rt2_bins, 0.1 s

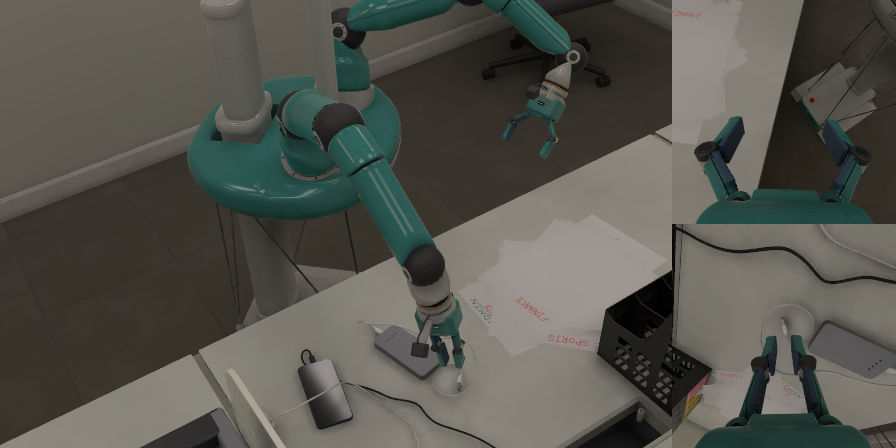R 450 -624 82, 21 -1 -98, -97 14 -21, 18. L 529 9 121, -38 -55 -74, -83 56 0, 96. Camera 581 -1623 1276, -24 72 -65, 97 25 -8

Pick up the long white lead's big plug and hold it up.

0 130 127 127 124 130 138 206 128 128 128 128 128 128 1
